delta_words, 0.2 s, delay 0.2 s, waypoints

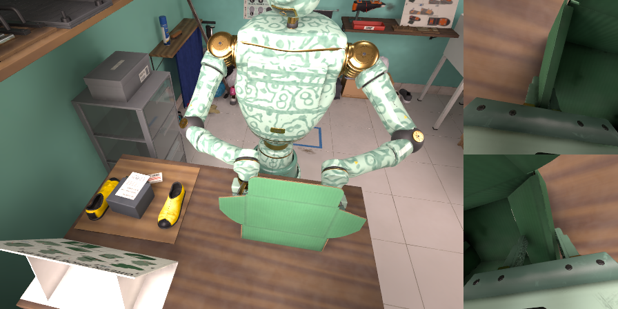R 60 780 529, 11 99 -12, -97 13 20, 54. L 296 812 484, -5 96 -26, -98 0 19, 9. Base. Camera 838, -1 70 71, 100 1 0

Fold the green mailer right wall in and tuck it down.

R left 8 down 32 away 3 tipnear 8 tipleft 9 close 14 L left 1 down 3 away 1 tipaway 0 open 37 B500500500
